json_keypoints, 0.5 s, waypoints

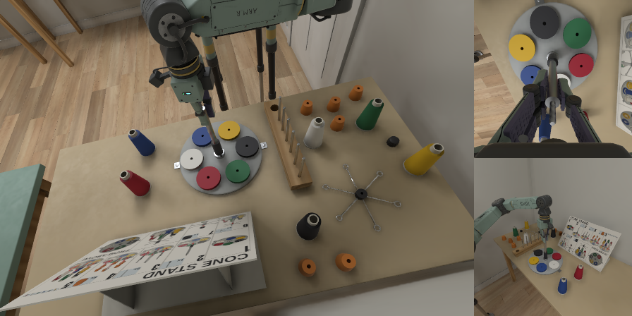R 650 -176 207, 0 0 -100, 97 -24 0, 14. Base. Camera 1045 -108 646, -50 -2 -87, 18 97 -13
{"arm": {"points": [649.5, -175.9, 327.2, 633.1, -172.4, 207.2, 666.2, -180.6, 207.2]}, "base": [0.0, 0.0, 0.000]}

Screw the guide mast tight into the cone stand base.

{"arm": {"points": [650.6, -175.4, 326.1, 648.6, -165.2, 206.1, 651.8, -185.2, 206.1]}, "base": [-0.1, -0.1, 0.000]}
